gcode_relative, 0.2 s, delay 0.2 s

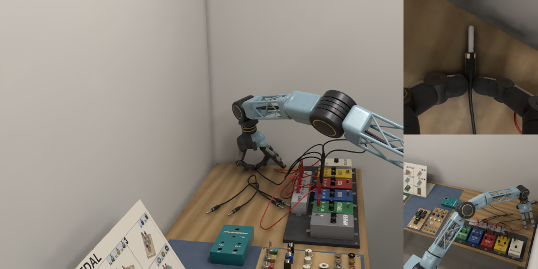R 886 -387 11, -3 -25 -97, -84 -51 16, 5, tips 0 -16 158, 30 107 170, 0 13 160, -30 109 170. Base. Camera 241 1500 722, 41 -87 -27, -91 -41 -5

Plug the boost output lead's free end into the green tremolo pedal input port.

G91 G1 X-1.7 Y1.2 Z8.3 A0.0 B0.0 C0.0 S0.4
M100 (index) 0.0 -1.8 1.1
